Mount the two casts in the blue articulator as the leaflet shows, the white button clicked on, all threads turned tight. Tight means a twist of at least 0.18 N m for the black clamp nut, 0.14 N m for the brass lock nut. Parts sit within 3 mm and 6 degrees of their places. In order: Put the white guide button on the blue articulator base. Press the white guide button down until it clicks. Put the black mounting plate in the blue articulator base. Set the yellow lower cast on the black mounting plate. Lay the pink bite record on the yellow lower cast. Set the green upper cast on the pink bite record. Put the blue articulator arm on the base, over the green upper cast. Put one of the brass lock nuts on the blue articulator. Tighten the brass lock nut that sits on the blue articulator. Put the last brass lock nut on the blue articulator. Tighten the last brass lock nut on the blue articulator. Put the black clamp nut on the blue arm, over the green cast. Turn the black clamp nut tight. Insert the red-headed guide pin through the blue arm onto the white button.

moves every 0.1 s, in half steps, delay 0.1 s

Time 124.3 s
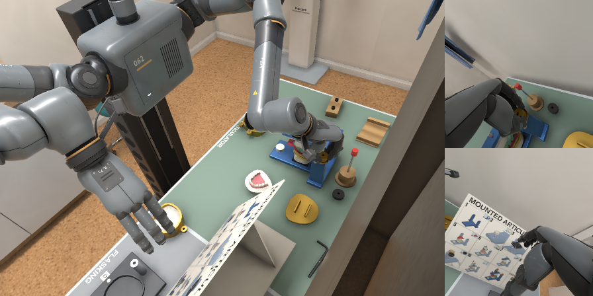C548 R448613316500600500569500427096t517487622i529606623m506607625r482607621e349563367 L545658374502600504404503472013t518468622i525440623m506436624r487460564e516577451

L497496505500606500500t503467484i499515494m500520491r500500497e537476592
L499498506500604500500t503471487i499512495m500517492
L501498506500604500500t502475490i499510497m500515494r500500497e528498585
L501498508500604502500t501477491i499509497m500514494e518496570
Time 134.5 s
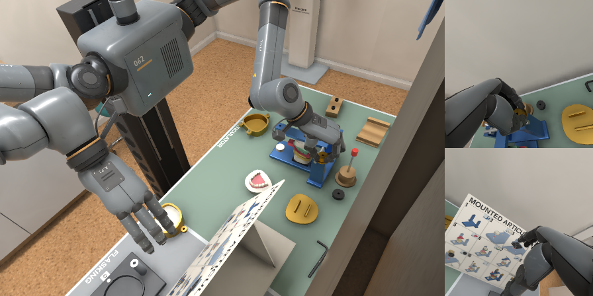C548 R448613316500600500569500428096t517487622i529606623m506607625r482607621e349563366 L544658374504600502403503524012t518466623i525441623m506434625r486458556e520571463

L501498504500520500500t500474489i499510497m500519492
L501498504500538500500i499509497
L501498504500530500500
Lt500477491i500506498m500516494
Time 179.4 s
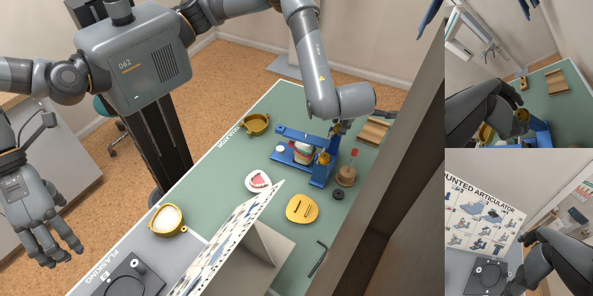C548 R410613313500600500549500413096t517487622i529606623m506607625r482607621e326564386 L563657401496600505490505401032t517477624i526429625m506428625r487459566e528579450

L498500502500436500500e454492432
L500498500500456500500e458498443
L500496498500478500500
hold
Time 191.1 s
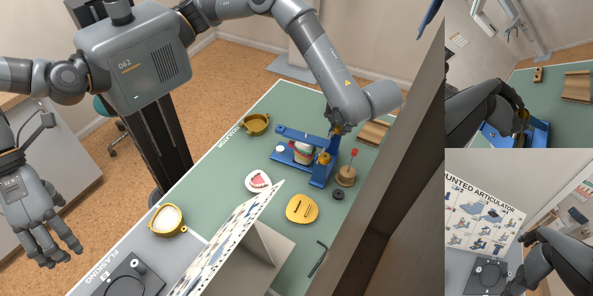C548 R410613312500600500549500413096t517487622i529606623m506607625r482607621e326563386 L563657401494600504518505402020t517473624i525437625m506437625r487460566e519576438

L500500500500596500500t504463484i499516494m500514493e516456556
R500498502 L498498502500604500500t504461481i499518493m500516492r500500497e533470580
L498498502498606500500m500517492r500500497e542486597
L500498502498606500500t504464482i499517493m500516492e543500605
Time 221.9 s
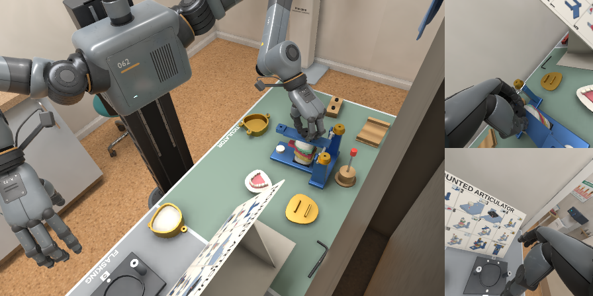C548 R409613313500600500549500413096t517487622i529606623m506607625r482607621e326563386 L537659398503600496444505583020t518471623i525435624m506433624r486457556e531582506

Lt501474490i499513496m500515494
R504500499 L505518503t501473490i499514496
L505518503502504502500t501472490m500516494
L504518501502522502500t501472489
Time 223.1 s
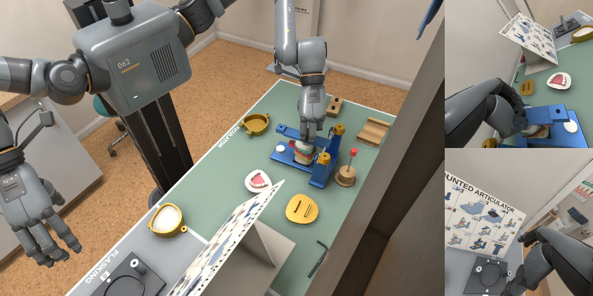C548 R409613313500600500549499413096t517487622i529606623m506607625r482607621e326563386 L538659398501600496512504599020t518471623i525435624m506433624r486457556e530578505

L502518502500554502500t502474491e517528477
L502520502503564504500e521536465
L504518501502586502500t502473490
L504518501500606502500
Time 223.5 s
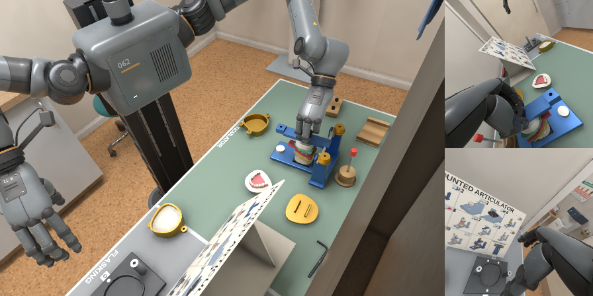C548 R409613313500600500549499413096t517487622i529606623m506607625r482607621e326563386 L538659398499600496555504583020t518471623i525435624m506434624r486457556e533582500

L504518499500612502500
L504518499502614502500e514534393
L504518499502614502500e505532388
R504502497 L502518500502614500500e498530393
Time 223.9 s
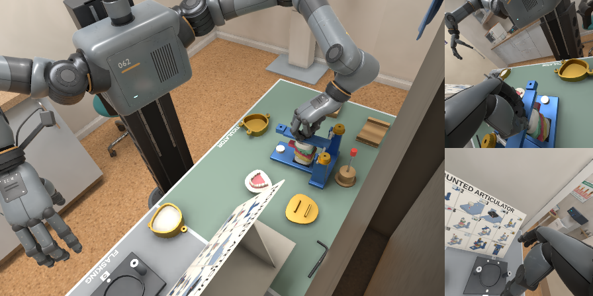C548 R409613313500600499549499413096t517487622i529606623m506607625r482607621e326563386 L539659398496600497599504515020t518471623i525435624m506433624r486457556e537590481

L502518498502616500500e487516401
L502520498502616500500e482510416
L502518498502616500500e483510434
L500518498502614500500e483494452
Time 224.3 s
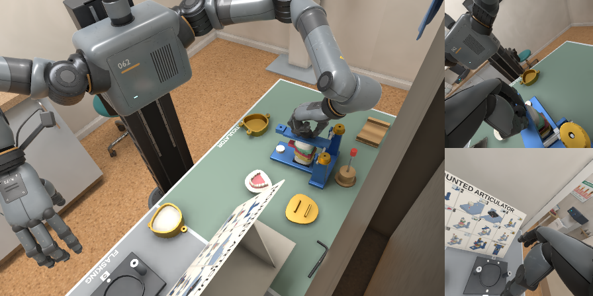C548 R409613313500600500549500413096t517487622i529606623m506607625r482607621e326564386 L539659398497600500575503434020t519471623i525435624m506434624r486457556e535592461

L500518498502614500500e487486465
L500518498502606502500e487472480
L500518498502580502500e490472489
L500518500502552500500
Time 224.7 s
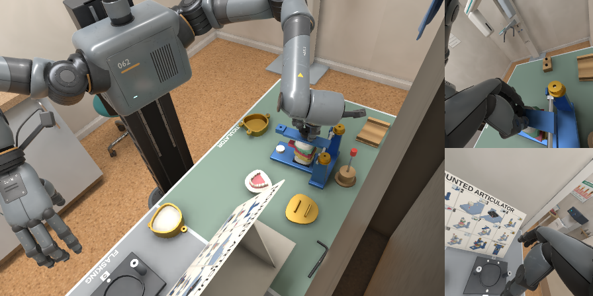C548 R409613313500600500549500413096t517487622i529606623m506607625r482607621e326563386 L539659397498600502506502400020t519471623i525435624m506433624r486457556e532588454

L500518500502526502500
hold
hold
hold
R502500498 L500506500502498502500t500483495i499508498m500509497
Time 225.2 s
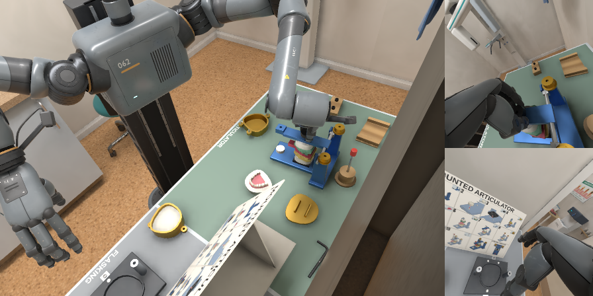C548 R409613313500600500549500413096t517487622i529606623m506607625r482607621e326563386 L539659397499600503489503401020t519471623i525435624m506433624r486457556e532586454

L502496498502496502500t500497500i500501500m500502500
L502494498502492500500t500501500i500499500m500499500
L500496500500486500500i500498500m500499500
L500496502500466500500t501501499m500498499
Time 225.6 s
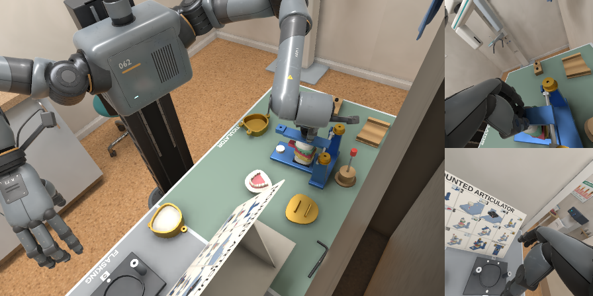C548 R410613313500600500549500413096t517487622i529606623m506607625r482607621e326563386 L539658397498600504494504400024t519473623i525433624m506432625r486457556e531586454

L500498502500442500500t501501500i500498500m500498500
L500500502500416500500t500505500i500496500m500496500r500501503e502508500
L500502502500394502500t498505500i501495500m500496500r500501505
L501500504500386502500t498505500i500496500m500498500r500501505e512502531
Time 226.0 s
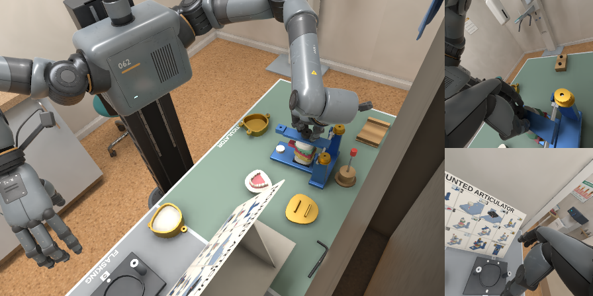C548 R410613313500600500549500413096t517487622i529606623m506607625r482607621e326563386 L539658397497600503544504410031t519477623i526430624m506428624r487458558e532587453

R500500502 L501500504500384502500t498502500r500501506
R500500502 L501498504500384500500r500501505e518490570
L499500504500386500500r500501504e514480585
L499500504498384500500
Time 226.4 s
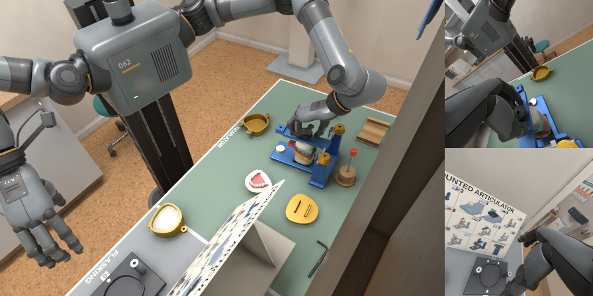C548 R410613313500600500549500413096t517487622i529606623m506607625r482607621e326563386 L539658397496600500597504477036t517480623i526427624m506427624r487459565e535587464

L496498503498384500500r500500501e501472611
L496498503498384500500r500500501
L496500501498388500500e483470599
L496500501498398500500
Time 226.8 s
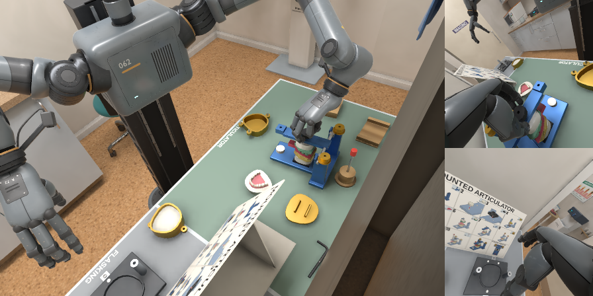C548 R410613313500600500549500413096t517487622i529606623m506607625r482607621e326563386 L539658398497600498579503561036t517480623i526427624m506427624r487460566e535581486

L496500501500414500500
L496500501500422498500e476474550
L496500501498434498500
L494498499496450499500
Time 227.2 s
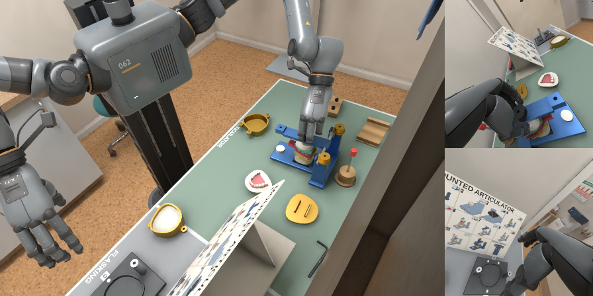C548 R410613313500600500549500413096t517487622i529606623m506607625r482607621e326564386 L539658398499600497526503597036t517480623i526427624m506427624r487460567e531576500

L496498499498474500500
R500500500
L500502500
hold
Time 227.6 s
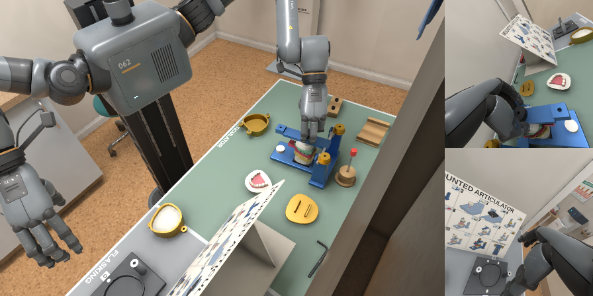C548 R410613313500600500549500413096t517487622i529606623m506607625r482607621e326564386 L538658398500600496509504599036t517480623i526427624m506427624r487460567e529574504

L498500500t500498500i500502500m500503500
L498496500t500492500i499508500m500505500
L500494502500502500500t500496500i500504500
Lt500497500i500504500m500505500
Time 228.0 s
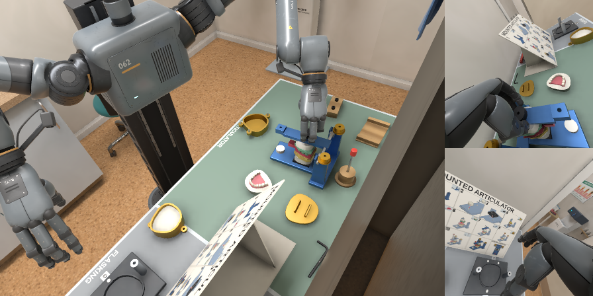C548 R410613313500600500549500413096t517487622i529606623m506607625r482607621e326564386 L538657398500600496510504599028t517476623i526431624m506431624r487460567e529574504

L500498500500502500500t500498500i500504500m500502500
L500500500500502500500m500499500
L500502500500504500500t501492498i500503499m500505498
L500504500t502475492i499511497m500514495r500500497
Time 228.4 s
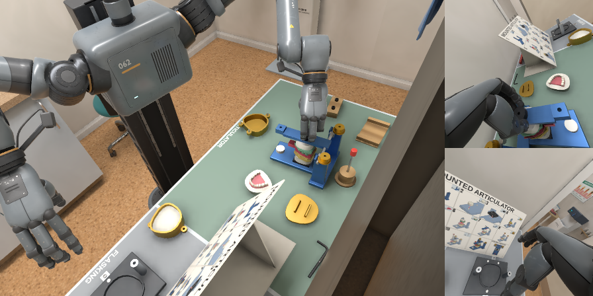C548 R410613312500600500549500413096t517487622i529606623m506607625r482607621e326564386 L538657398500600496511504599025t517475623i525434625m506432625r487460567e529574504

L500508502500506500500t503469488i499514495m500516494
L502508502500518500500r500500497
L502508500500532500500t503468487i499515494m500516493r500500497
L502508500502552500500t504466485i499517494m500518492r500500497e517526477
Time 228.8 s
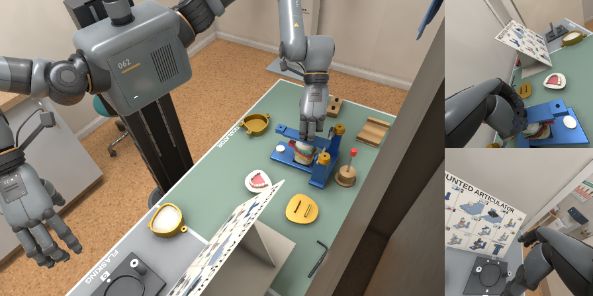C548 R409613313500600500549500413096t517487622i529606623m506607625r482607621e326564386 L538657398500600495521505598021t517472622i525435624m506434624r487460563e529575503

L504506499502570500500t504465484r500500497e524538466
L504506499500580502500t503468486i499515495m500517493r500500497
L504506499498594502500t503470488m500516493
L502506498500604502500t502473490i499513496m500515494r500499497
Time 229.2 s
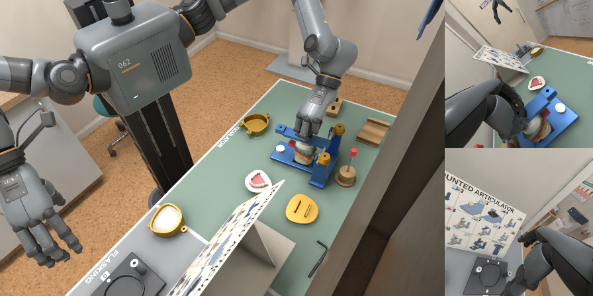C548 R410613313500600500549500413096t517487622i529606623m506607625r482607621e326563386 L539657398498600496568504573020t517471622i525435624m506433624r487460560e533580496

L502506498500608500500t502475491i499512496m500514495e515530401
L504506497500608500500t502476491m500513495
L502506498500606500500t502477492i499511497m500512495r500499499e498522399
L501506496502606500500t501478493i499510497
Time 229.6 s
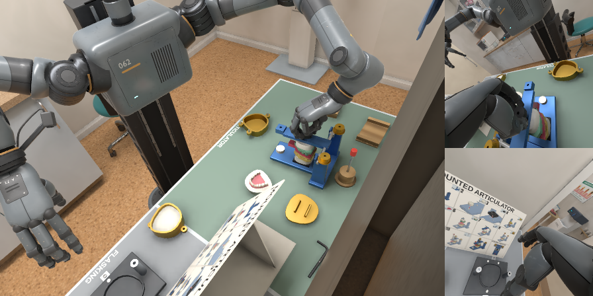C548 R410613313500600500549500413096t517487622i529606623m506607625r482607621e326563386 L539658398496600498600504502021t517472622i525435624m506433624r487459557e537587477

L501506496502608500500t501477492i499511497r500499499e482508412
L499506496500608500500
L497506496500606498500t502474491i499512496m500513495e483500450
L498506498500606498500t502472489i499513495m500515494
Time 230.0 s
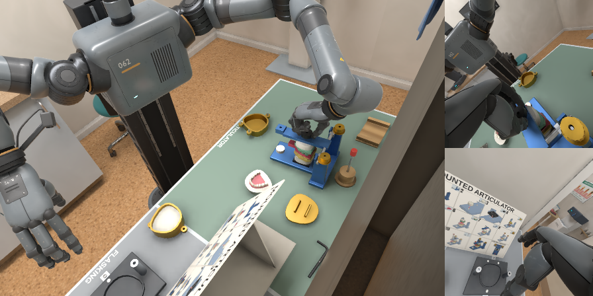C548 R410613313500600500549500413096t517487622i529606623m506607625r482607621e326563386 L539658397495600501570504429021t517472622i525435624m506433624r486457556e534589459

L498506498502606498500t502471489i499514495e491496479
L498506498502596498500e492484489
L496504499500572500500t503469488m500516494e493474495
L498504500500548500500
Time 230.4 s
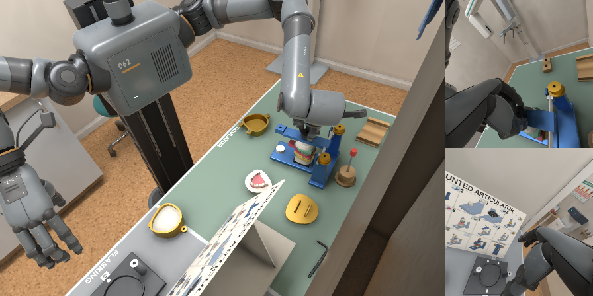C548 R410613313500600500549500413096t517487622i529606623m506607625r482607621e326563386 L539658397498600503505503400021t517472623i525435623m506434624r486457556e532587454

R502500502 L498506502500524500500t503470488
Lt503471489m500515494
hold
hold
L500502502502498500500t501482495i499508498m500509497
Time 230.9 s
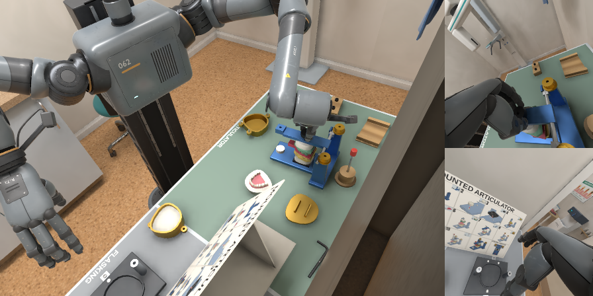C548 R410613313500600500549500413096t517487622i529606623m506607625r482607621e326563386 L539658397498600503489503401021t517472623i525435623m506434624r486457556e531585454

L500498502502496500500t500497500i500501500m500502500
L500498500500492500500t500501500i500499500m500499500
L500498500500484500500t500501500i500499500m500499500
L500500502500464500500t500501499i500498499m500498499e497498494
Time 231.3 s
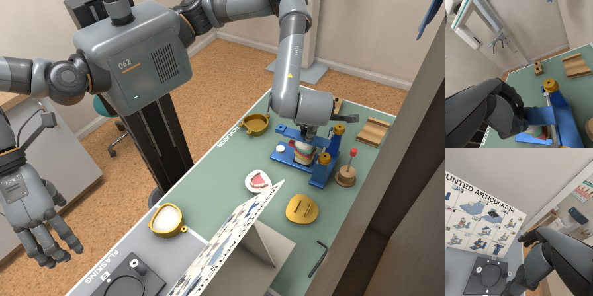C548 R410613313500600500549500413096t517487622i529606623m506607625r482607621e326563386 L539657397498600504494504400025t517474623i525434624m506432625r486457556e531585454

L500500502500442500500t500502500i500497500m500498500
R498500498 L500500500500416500500t501503500i500495500m500496500
L500500500500396500500t501503500e506506511
L502500502500388500500t500502500i500498500m500498500
